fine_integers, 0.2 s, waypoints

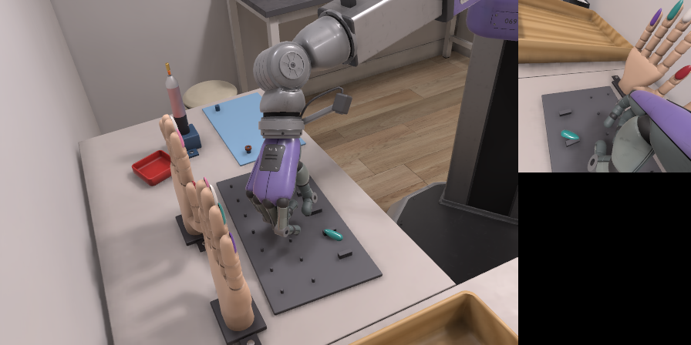R 707 -211 830, -11 24 -97, 99 4 -10, 9, tips 17 27 106, 18 66 109, 6 37 87, -8 32 78, -18 33 70. Base. Camera 1126 35 1312, -64 -47 -61, -52 85 -11
70665,-21071,82993,-20150,-20790,-1395,900,1744,2718,10639,1753,6586,10852,617,3650,8675,-847,3152,7808,-1827,3262,7017,0,0,0

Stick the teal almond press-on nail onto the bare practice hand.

68755,-19712,84378,-19889,-21659,-201,3787,1544,618,12039,1553,8686,12152,596,3620,8654,-845,3146,7782,-1797,3264,7029,15,-6,0
